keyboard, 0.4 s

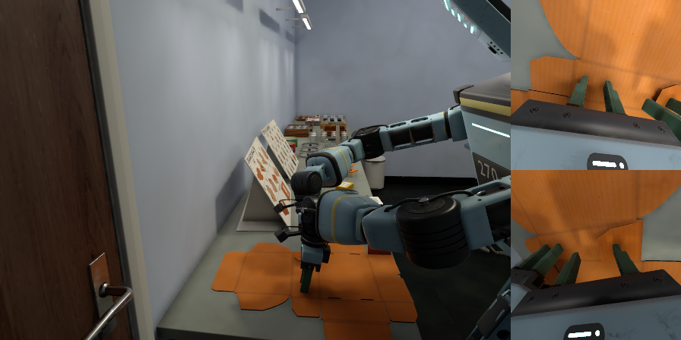R 129 519 927, -4 94 -34, 12 34 93, 60. L 108 536 809, -17 99 3, 13 -1 99, 30. Base. Camera 552, -1 27 96, 100 4 0

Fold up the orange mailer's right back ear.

R> d4 r47 w35 i6 l1 L> r21 x1
